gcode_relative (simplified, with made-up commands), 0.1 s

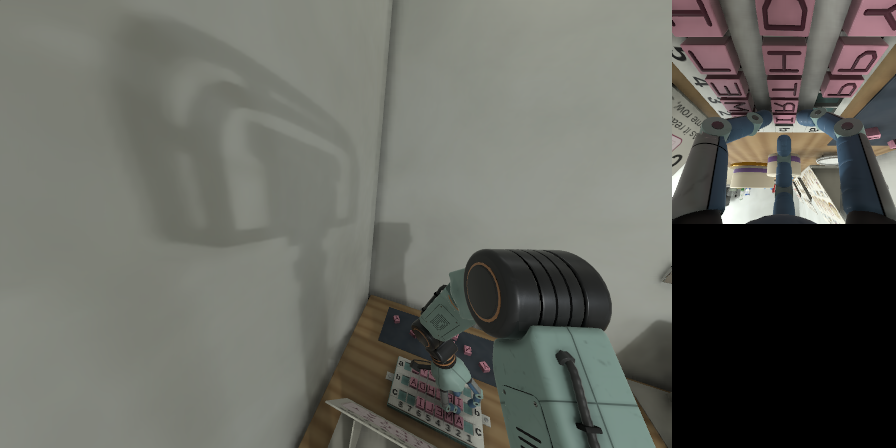R 379 -164 38, -23 -40 -89, 53 -82 23, 31, tips 0 -24 145, 21 13 146, -18 11 145. Base. Camera 65 203 742, 90 -7 -44, -7 -100 0

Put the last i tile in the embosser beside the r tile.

G91 G1 X-0.4 Y0.5 Z0.5 A0.0 B0.0 C0.0 S36.1
M100 (index) 1.3 0.6 -0.2
